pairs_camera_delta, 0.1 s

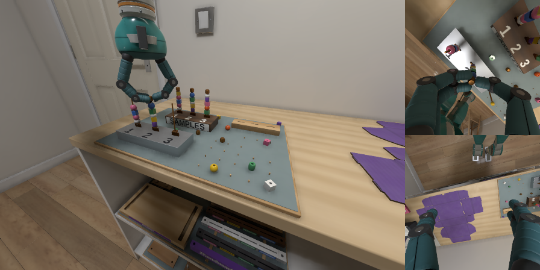R 292 -188 -63, 0 88 48, -83 -27 49, 126, tips 0 -75 146, 12 74 147, -12 74 147. L -119 -77 312, -3 88 47, 92 -15 35, 4, tips 0 13 129, 12 -8 130, -12 -8 131. Base. Head 34 29. Camera 192, 0 -88 -48

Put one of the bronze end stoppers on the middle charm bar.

R: position x=+0 y=+0 z=+0 index index_x=+0 index_y=+0 index_z=+0 middle middle_x=+0 middle_y=+0 middle_z=+0 | L: position x=+0 y=+1 z=+0 grip=-1 thumb thumb_x=+0 thumb_y=-1 thumb_z=+0 index index_x=+0 index_y=+0 index_z=+0 middle middle_x=+0 middle_y=+0 middle_z=+0
